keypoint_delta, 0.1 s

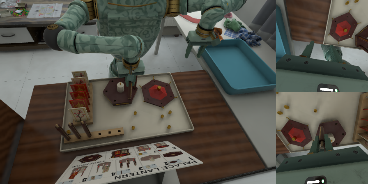R 2 551 456, 0 100 0, -97 0 -24, 17. L 308 471 589, 1 100 0, -99 1 -11, 52. Base. Camera 721, 6 80 59, 100 -7 0

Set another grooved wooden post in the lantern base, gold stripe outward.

R500505499484501497517500505 L500500500 B500500500
